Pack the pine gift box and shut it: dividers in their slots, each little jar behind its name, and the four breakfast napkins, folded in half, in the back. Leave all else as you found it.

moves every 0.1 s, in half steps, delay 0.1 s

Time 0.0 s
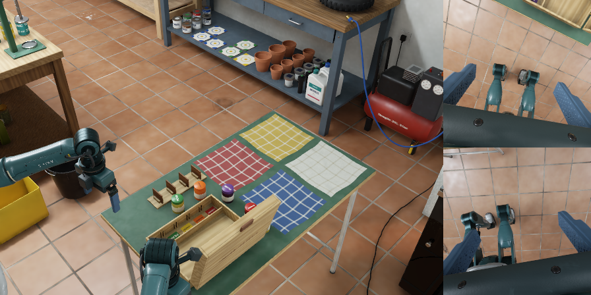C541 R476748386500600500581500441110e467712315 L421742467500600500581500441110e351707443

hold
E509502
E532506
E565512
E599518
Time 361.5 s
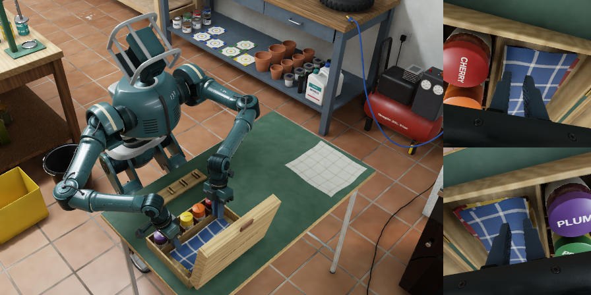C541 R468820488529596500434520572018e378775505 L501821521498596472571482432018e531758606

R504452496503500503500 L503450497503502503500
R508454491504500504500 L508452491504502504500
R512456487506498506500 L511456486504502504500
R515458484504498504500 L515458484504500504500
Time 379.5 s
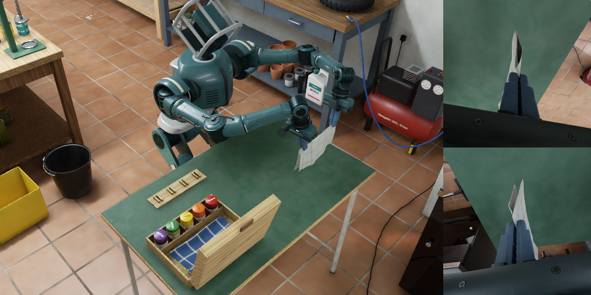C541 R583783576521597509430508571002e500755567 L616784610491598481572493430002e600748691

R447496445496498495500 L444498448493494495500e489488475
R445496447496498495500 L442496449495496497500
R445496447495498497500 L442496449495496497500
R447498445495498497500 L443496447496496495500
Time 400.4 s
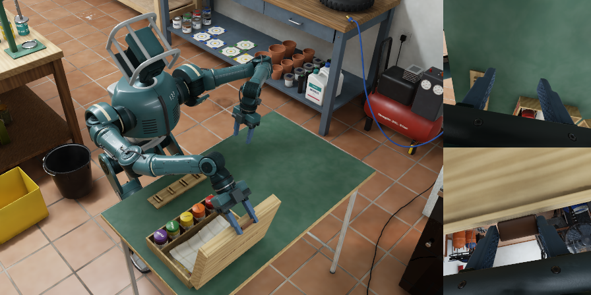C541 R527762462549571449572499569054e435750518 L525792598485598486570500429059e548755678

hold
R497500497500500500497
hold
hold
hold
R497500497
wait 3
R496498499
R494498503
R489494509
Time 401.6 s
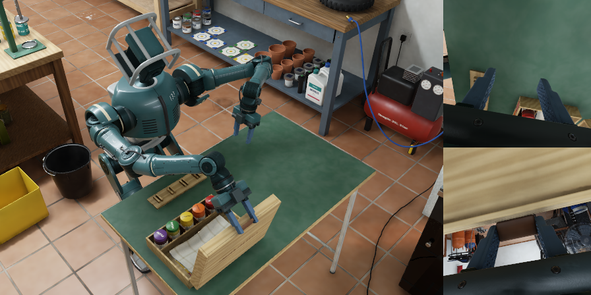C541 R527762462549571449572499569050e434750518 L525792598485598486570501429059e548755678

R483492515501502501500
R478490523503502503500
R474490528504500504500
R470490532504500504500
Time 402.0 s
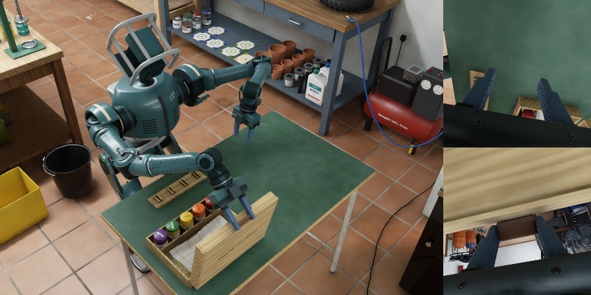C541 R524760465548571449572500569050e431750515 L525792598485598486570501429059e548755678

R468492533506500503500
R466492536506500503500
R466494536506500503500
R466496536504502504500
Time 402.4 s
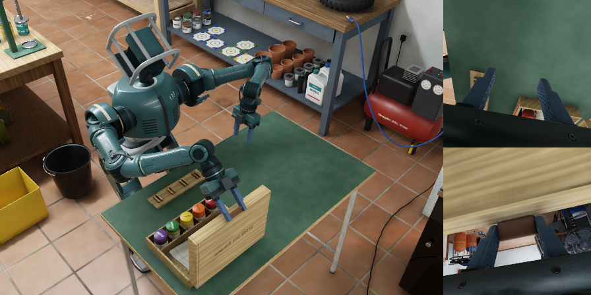C541 R517758472547574451572500569051e424750511 L525792598485598486570501429059e548755678

R466498536504502504500
R466500536506500506500
R466502536507500504500
R466504536506500503500
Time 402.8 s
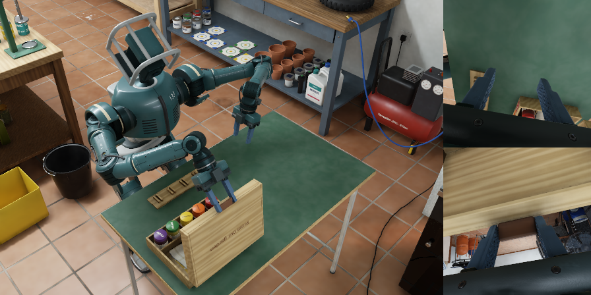C541 R510757480545576453572500569050e417750509 L525792598485598486570501429059e548755678

R467506535506500503500
R467508535504500504500
R467510535504500504500
R467514535504500504500
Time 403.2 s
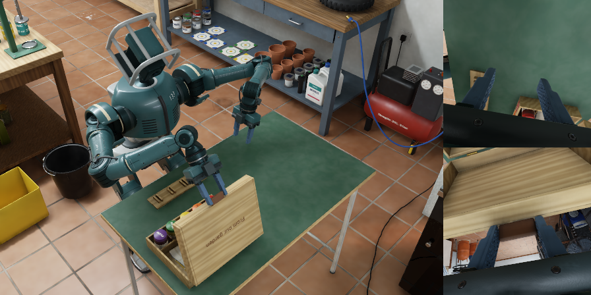C541 R502758487543578455572500569050e412751507 L525792598485598486570501429059e548755678

R467516535507500504497
R467518535507500504500
R468518533504500504500
R471520530504500504500
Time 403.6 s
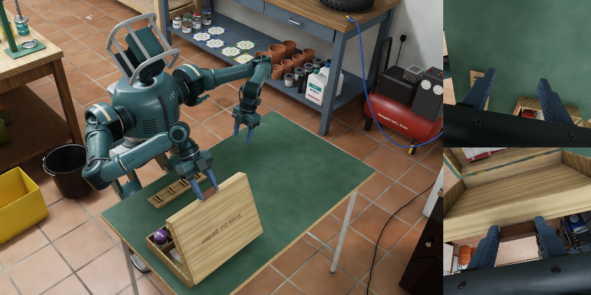C541 R495761495541581458572500569050e407752505 L525792598485598486570500429059e548755678

R474520528504500504500
R479518522504500504500
R485516516
R490512510
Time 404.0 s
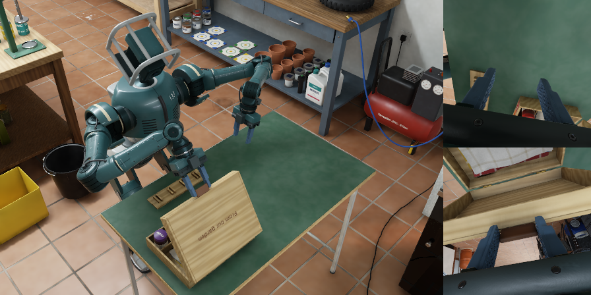C541 R490764500539583459572500569050e403754504 L525792598485598486570500429059e548755678

R494508506
R499506501503500500500
hold
hold
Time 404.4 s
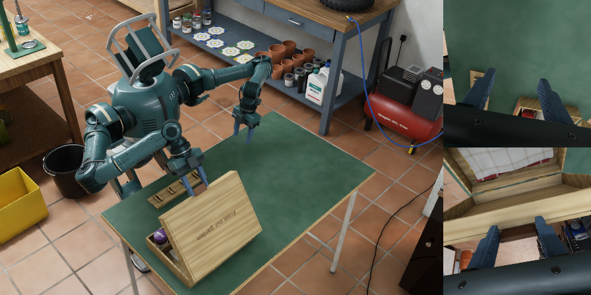C541 R488765502539583460572500569050e402754504 L525792598485598486570500429059e548755678

hold
R500504500
R499504501
R494506506501500501500
R492510509
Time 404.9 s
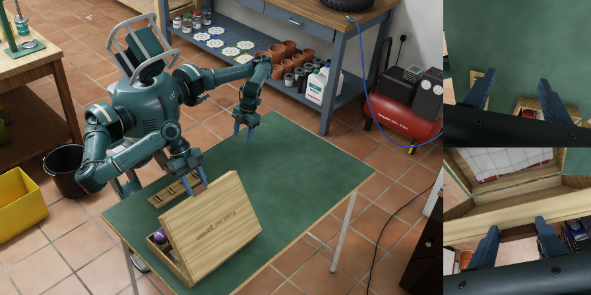C541 R487766503538583460572500569050e402754504 L525792598485598486570500429059e548755678

R488514516504502501500
R485518519504502501500
R481522520506500503500
R477526525504500504500
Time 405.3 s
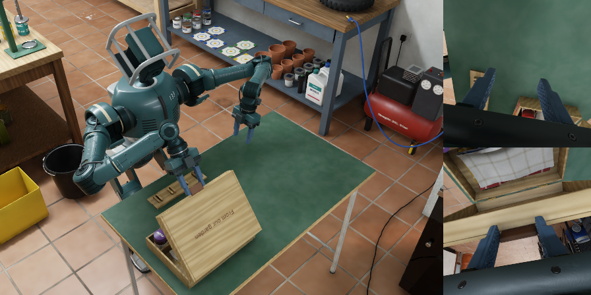C541 R484769506537584461572500569050e400755503 L525792598485598486570500429059e548755678

R475530526504500504500
R475532529506500503500
R475534529506500503500
R477536528506500503500
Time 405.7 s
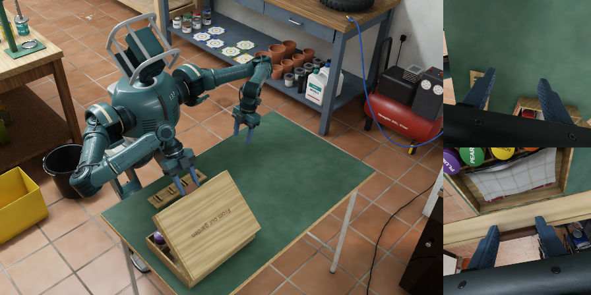C541 R479775512535586463572500569050e397758503 L525792598485598486570500429059e548755678

R477538525506500503500
R478538523506500503500
R478540523506500506500
R479542522
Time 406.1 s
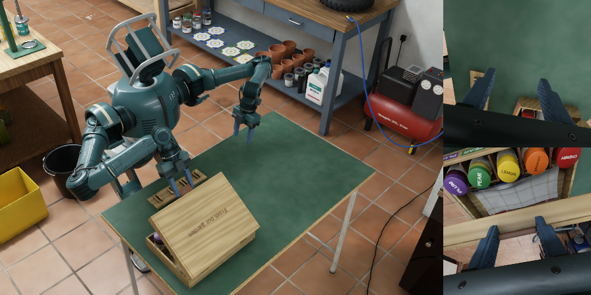C541 R474783517533588466572500569050e394761502 L525792598485598486570500429059e548755678

R481544523506500503500
R481544520506500503500
R483542517504500504500
R483544517504500504500
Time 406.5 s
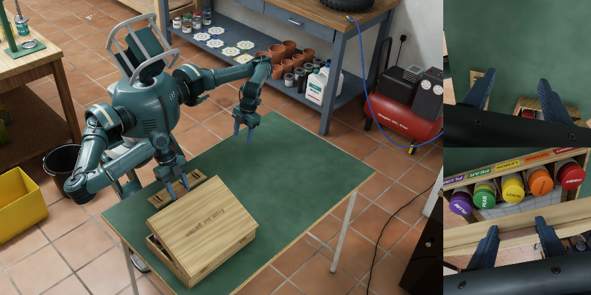C541 R470792521531590468572500569050e391765502 L525792598485598486570501429059e548755678

R485546516504500504500
R486546515504502504500
R488544513504502504500e489510500
R489542512504500504500e489510500
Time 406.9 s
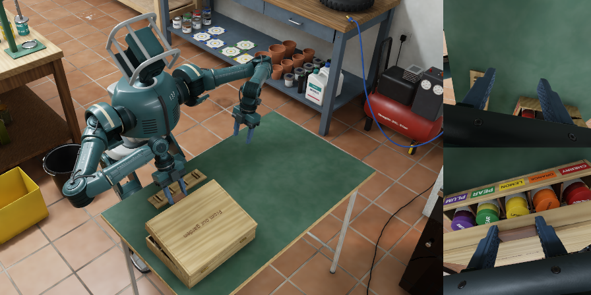C541 R467801524528591471572500569050e389770502 L525792598485598486570500429059e548755678

R492536509503500503500 Le499494501
R493530507503500503500
R494524506
R496520504502502504500
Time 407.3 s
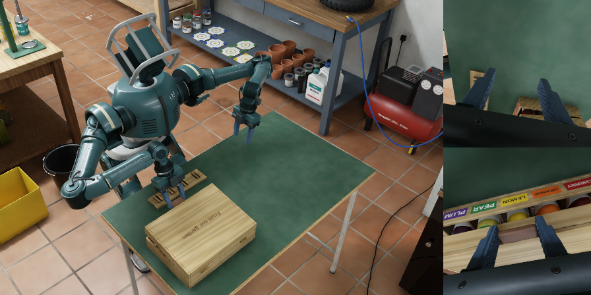C541 R465809526527592473572499569050e386772503 L525792598485598486570500429059e548754678

R497512503
R497508503
hold
hold
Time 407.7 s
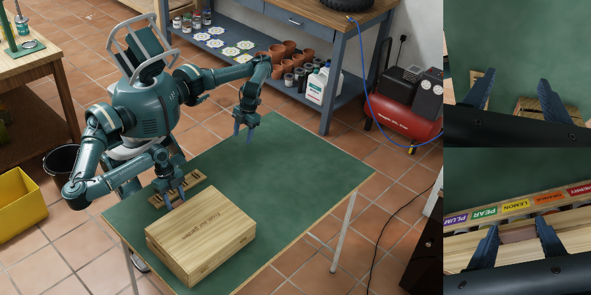C541 R465811526526593473572500569050e386773503 L525792598485598486570501429059e548754678

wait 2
R499500501
R499502501
R499506501501500501500
R497508500
R497508500
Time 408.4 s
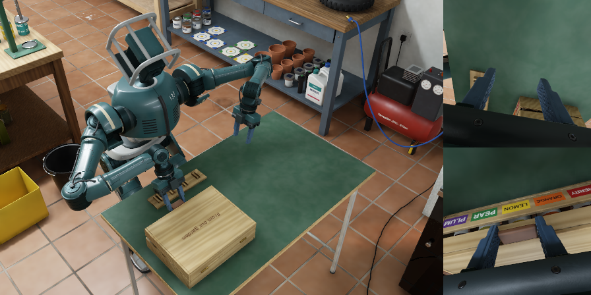C541 R465812526525593474572500569050e386774503 L525792598485598486570501429059e548754678

R497508500
R497508500
R497508500
R497508500501502501500
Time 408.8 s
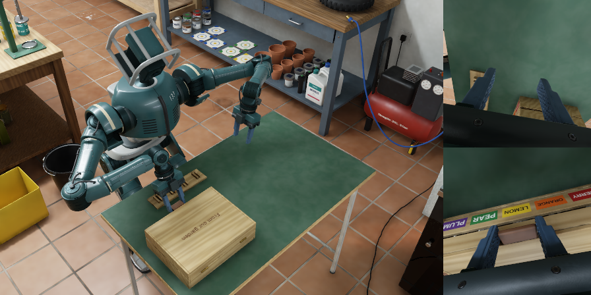C541 R464814527525593474572499569050e386775503 L525792598485598486570500429059e548754679

R497510500
R497510500
R500500500500500500500
R500500500501500501500
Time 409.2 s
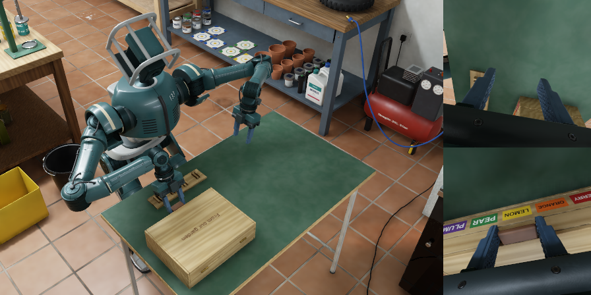C541 R464815527525593474572499569050e385775503 L525792598485598486570500429059e548754679

hold
hold
hold
hold
R500500500500500500525
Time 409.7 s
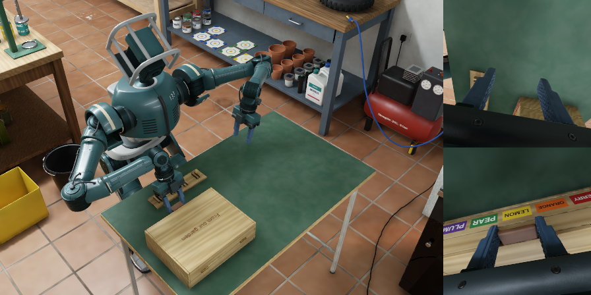C541 R464815527525594475572499569050e385775503 L525792598485598486570500429059e548754678

hold
hold
R499500501500502503500
R499500501500502503517
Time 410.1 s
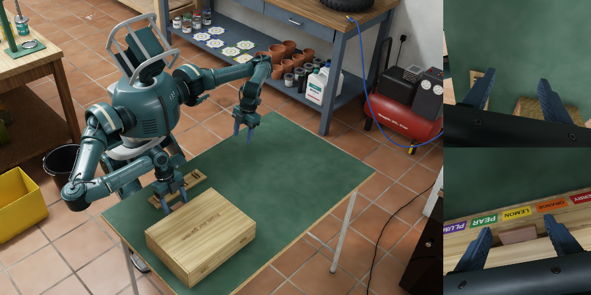C541 R464815527525594475572499569075e385775503 L525792598485598486570500429059e548754678

R499496501500500500500
R497492500
R494482503
R493472507
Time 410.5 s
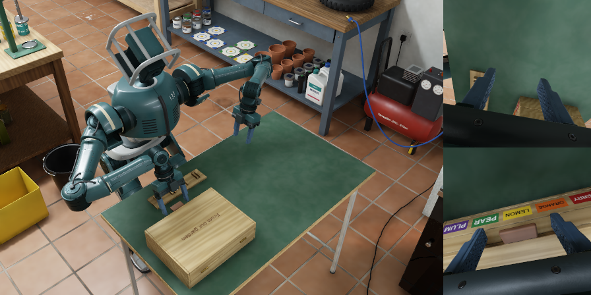C541 R464814527524594475572500569090e386775503 L525792598485598486570500429059e548754678

R489462506
R485454505501500501500
R477450498504500504500
R473450491506500506500
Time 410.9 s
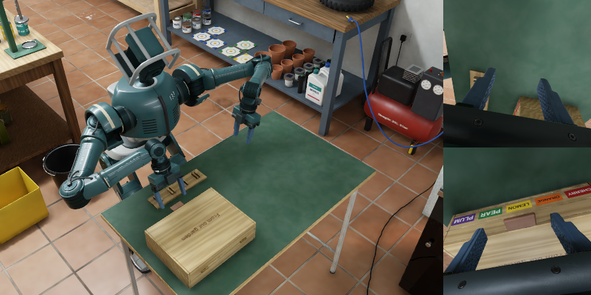C541 R461805528524594476572500569090e385772503 L525792598485598486570500429059e548754678

R470452482507500507500
R468454478507500507500
R467458477506502508500
R465458475506502508500
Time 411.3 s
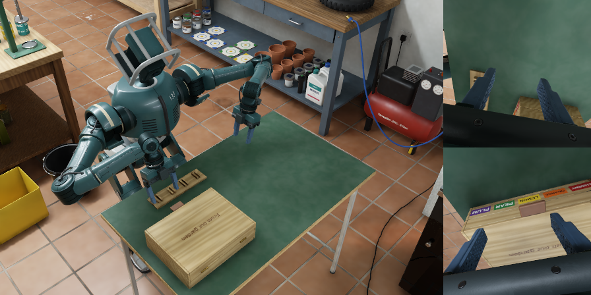C541 R454796525519596480572500569090e380767503 L525792598485598486570501429059e548754679

R464462471507500507500
R462466467506500506500e458480510
R461472466e452474513
R459476464502500504500e451476514
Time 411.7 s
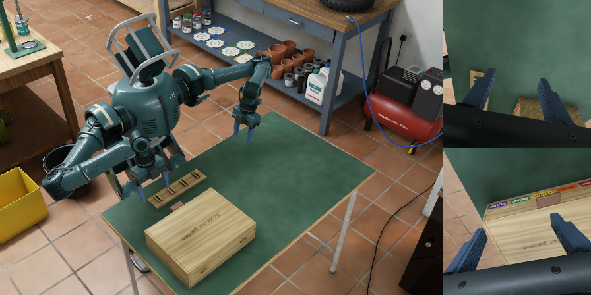C541 R446788519515598484573500569090e373763504 L525792598485598486570501429059e548754679

R458482463e454494514
R458486460e455502515
R458488460e454504517
R459488461e458498518
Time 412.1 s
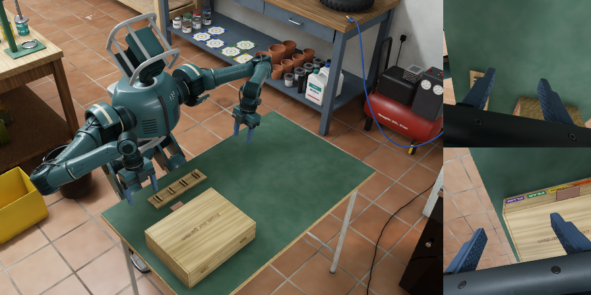C541 R438784511513598485573501569090e363761507 L525792598485598486570501429059e548754679

R464490466
R471492470
R478494479
R485496486
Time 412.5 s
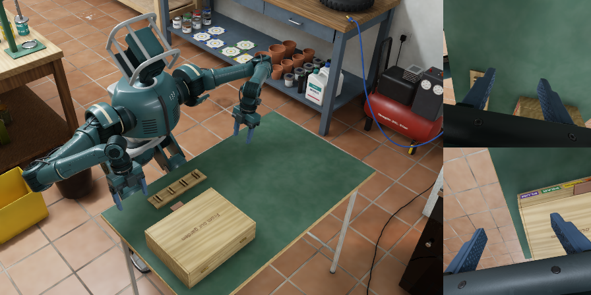C541 R431782504513598485573501569090e355761511 L525792598485598486570500429059e548754679

R493498493
hold
hold
hold
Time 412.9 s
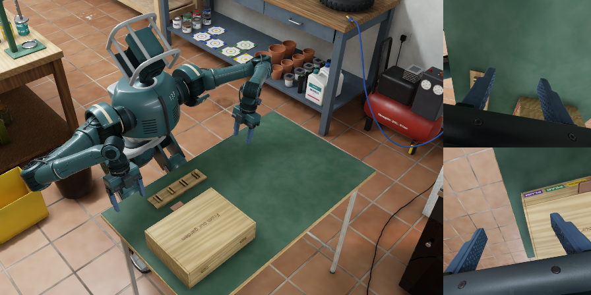C541 R429782503513598485573501569090e354761512 L525792598485598486570500429059e548754678

hold
hold
hold
hold
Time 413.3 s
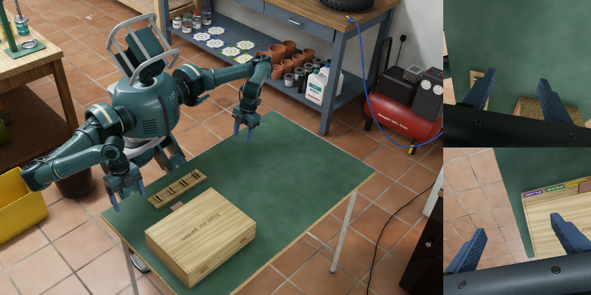C541 R429782503513598485573501569090e354761512 L525792598485598486570500429059e548754678

hold
hold
hold
hold
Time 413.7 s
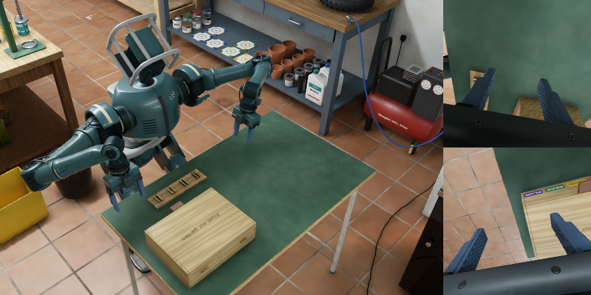C541 R429782503513598485573501569090e354761512 L525792598485598486570500429059e548754678

done
